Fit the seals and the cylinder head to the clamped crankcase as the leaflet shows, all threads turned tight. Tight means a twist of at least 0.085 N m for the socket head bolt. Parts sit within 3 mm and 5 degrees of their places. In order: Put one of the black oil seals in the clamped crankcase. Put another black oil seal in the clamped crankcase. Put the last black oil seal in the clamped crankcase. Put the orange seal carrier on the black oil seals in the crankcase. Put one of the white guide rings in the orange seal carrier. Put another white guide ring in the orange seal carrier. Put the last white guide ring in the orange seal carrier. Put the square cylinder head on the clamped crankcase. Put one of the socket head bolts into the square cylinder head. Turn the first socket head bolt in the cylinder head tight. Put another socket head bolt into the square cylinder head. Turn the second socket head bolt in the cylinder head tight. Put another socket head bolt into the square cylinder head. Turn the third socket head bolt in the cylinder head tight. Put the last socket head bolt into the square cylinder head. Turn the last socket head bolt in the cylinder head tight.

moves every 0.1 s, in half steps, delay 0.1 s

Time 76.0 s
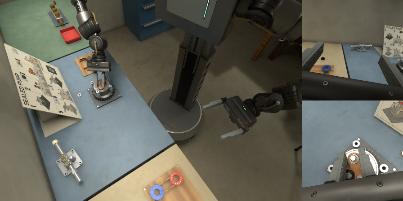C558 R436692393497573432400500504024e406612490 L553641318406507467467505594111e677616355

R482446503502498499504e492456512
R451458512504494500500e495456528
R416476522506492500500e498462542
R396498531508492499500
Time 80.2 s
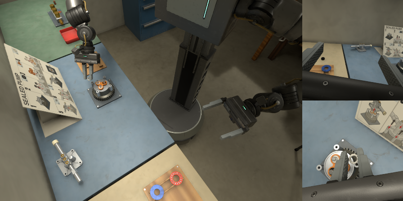C558 R428682399490579439401499516019e404602490 L553641319406507467467505594111e677616355

R561536511500520500500
R530544505500512500500
R510534502
hold
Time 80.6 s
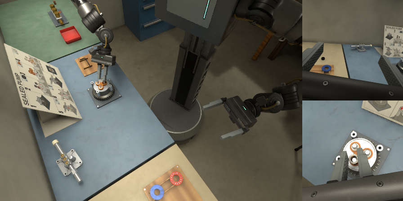C558 R439689400482579441404500528019e405609484 L553642318406507467467505594111e677616355

hold
hold
hold
hold
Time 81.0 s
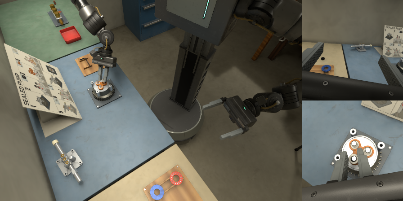C558 R439689401483579441404500528019e405609484 L553641319406507467467505594111e677616355

hold
R500502500
R499504498
R499512498
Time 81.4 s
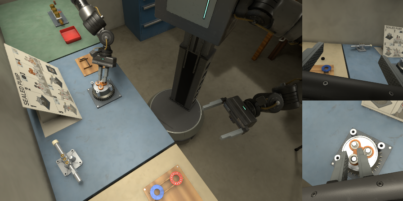C558 R439690401483579441404500528019e405609484 L553641319406507467467505594111e677616355

R500520500
R500520500
R500516500500500500505
R500508500
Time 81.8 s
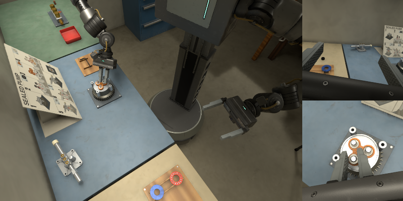C558 R439693400483579441404500528019e406612484 L553641318406507467467505594111e677616355

hold
hold
hold
hold
R498488501
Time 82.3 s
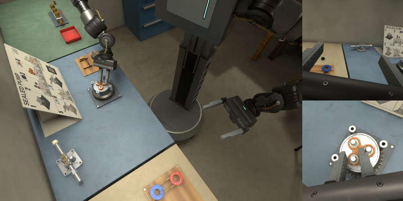C558 R439694400483579441404500528024e406613484 L553641318406507467467505594111e677616355

R500474500
R500458500
R500446500
R500438500e492442482
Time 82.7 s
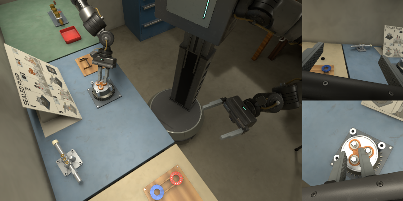C558 R439688400483579441404500528024e405607484 L553641318406507467467505594111e677616355

R500436500e493438479
R500448500e497450484
R500466500e500470489
R500482500
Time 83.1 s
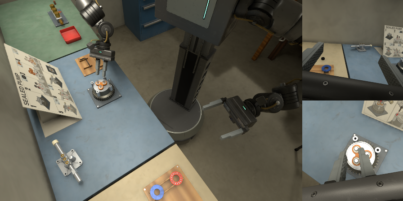C558 R439676400483579441404500528024e404598481 L553641318406507467467505594111e677616355

hold
hold
hold
B501500503
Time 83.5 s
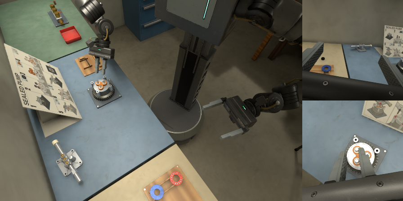C558 R439675400483579441404500528024e404597480 L553641318406507467467505594111e677616355

B503500512
B505500526
L501502497 B508500541
R502500495 B511501552
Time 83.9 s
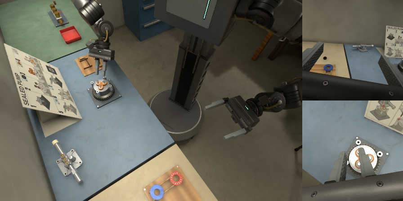C558 R440675394485579440403500524024e402597469 L559641317408507462463505593111e682616361

L504502498 B513501562
L504500498 B515501570
B516501576
R500500500 B517501580
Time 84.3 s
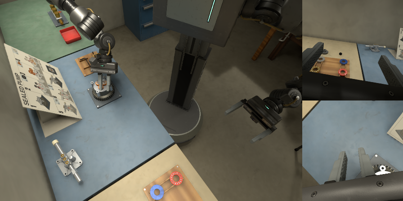C558 R451675368496579438400500506024e400597433 L582641314416507447447505585111e696615380

B517502581
B517502579
B516502573
B514501565
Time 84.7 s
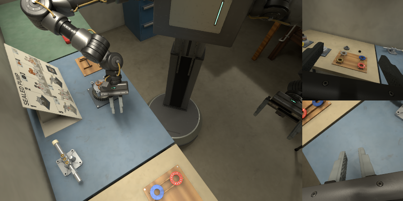C558 R469675342509579439401500486024e404597401 L608641316428507431431505572111e705615400

B512501555
B510501544
B507501532
L497500499 B504501518
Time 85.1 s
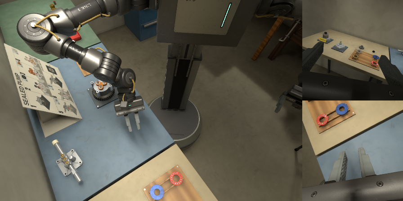C558 R489675323519579442405500468024e415597367 L630641322442507419419505559111e710615424

R497498503
R495498504 L496498502
hold
hold
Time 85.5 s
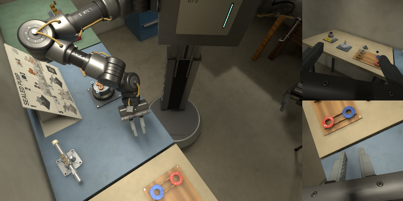C558 R491675322521579442406500466024e415597366 L632641323443507418418505557111e710616425

hold
hold
hold
hold
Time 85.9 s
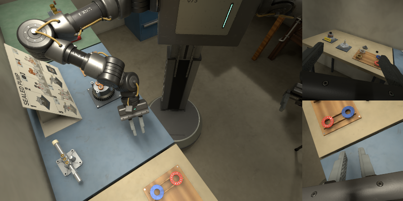C558 R491675322521579442406500467024e415597366 L632642323443507418418505557111e710616425

R484502498503498501500 B500500500
R466504492506496504518
R442506486511492506500
R420510480518488507500
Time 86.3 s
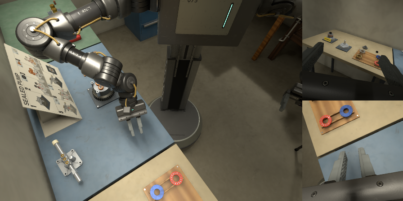C558 R487675321520580444406500465024e413596369 L632641323443507418418505557111e710616425

R404512478521486509500
R397510476522486510500
R394512475522486510500e483478522
R394512475523486512500
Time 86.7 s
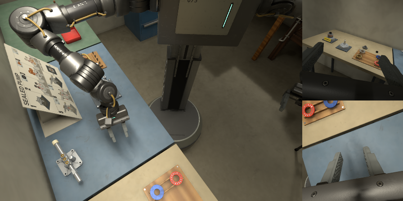C558 R466678316520589459410499456042e406592379 L631641323443507418418505557111e710616425

R392514476523486512500
R394516475523486512500
R391518474521486513500
R393518473519486514500
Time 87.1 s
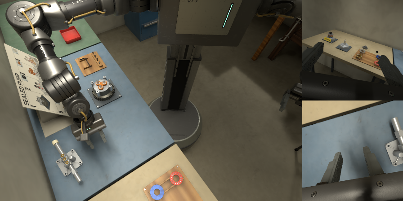C558 R444681311516596476416500446042e407590377 L632641323443507418418505557111e710616425

R396520475520486516500
R400522475517488515500e537498449
R408528478517488515500e542502441
R416534481514490513500
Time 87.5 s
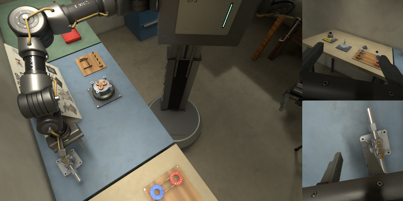C558 R423685306508599490421500439042e414590367 L631641323443507418418505557111e710616425

R433542485512490512500
R449546487511492511500
R468544492508494508500e540544466
R486536497
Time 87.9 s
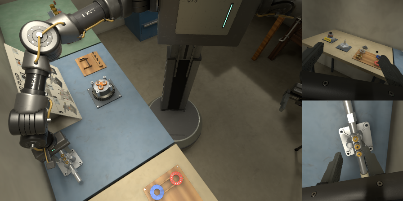C558 R411692303502600498425500434042e422595359 L631641323443507418418505557111e710616425

R494522502
R498508501501500502500
hold
hold
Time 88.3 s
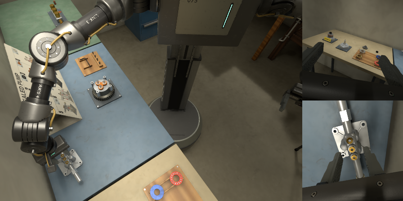C558 R409697303500600500426500433042e425600356 L631641323443507418418505557111e710616425

hold
R502512499
R504522498
R504530498
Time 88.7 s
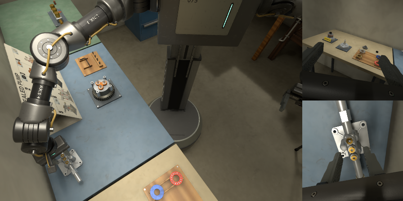C558 R409699303500600500426500433042e426601356 L632641323443507418418505557111e710616425

R503528497
R502524499
R500520500
R500512500
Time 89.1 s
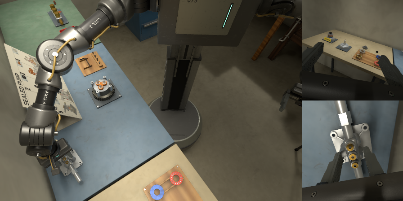C558 R410704302500600500426500433042e428605355 L632641323443507418418505557111e710616425

hold
R500500500
R500500500500500500460
R500500500500500500460
R500500500500500500460
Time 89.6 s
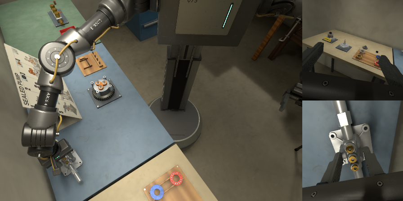C558 R410706302500600500426500433041e428606354 L632641323443507418418505557111e710616425

hold
R500498500500500500474
hold
R500496500
R500484500
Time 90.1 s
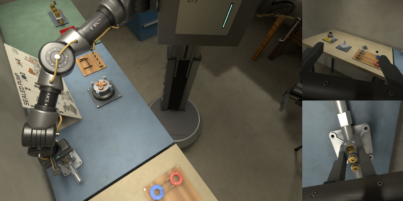C558 R410706302500600500426500433026e428606354 L631641323443507418418505557111e710616425

R500466500
R500444500
R499428503
R501432502
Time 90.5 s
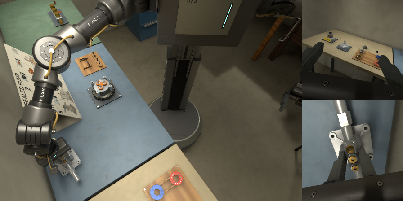C558 R410696302500600500426500433026e425599356 L631641323443507418418505557111e710616425

R501452502
R501476502
hold
hold
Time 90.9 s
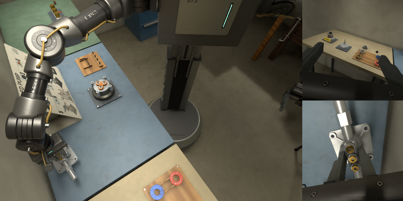C558 R410690302500600500426500433026e423595357 L631641323443507418418505557111e710616425

hold
hold
hold
hold
hold
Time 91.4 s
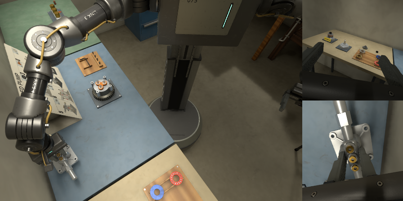C558 R410691302500600500426500433026e424595357 L631641323443507418418505557111e710616425

R503494501
R503494501
hold
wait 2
R500478500
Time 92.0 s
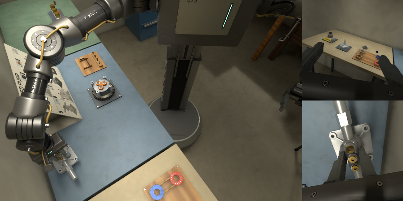C558 R410690302500600500426500433026e423595357 L631641323443507418418505557111e710616425

R502458504
R508430514
R520416533
R537420556
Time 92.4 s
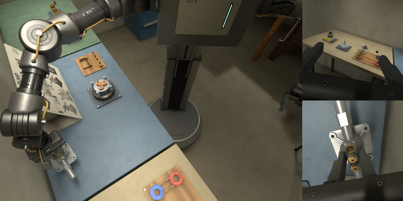C558 R410684303500600500426500433026e421590360 L631642323443507418418505557111e710616425

R548438577
R556454591
R559464594
R558470591e463484566
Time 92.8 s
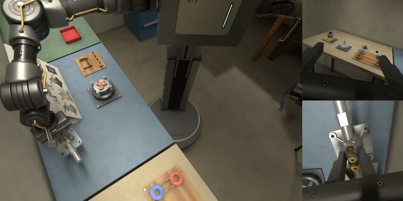C558 R421670320499600500426499433026e408581378 L631641323443507418418505557111e710616425

R553472584e474480552
R542478565e483484537
R529484544e489492524
R516492522e494500511
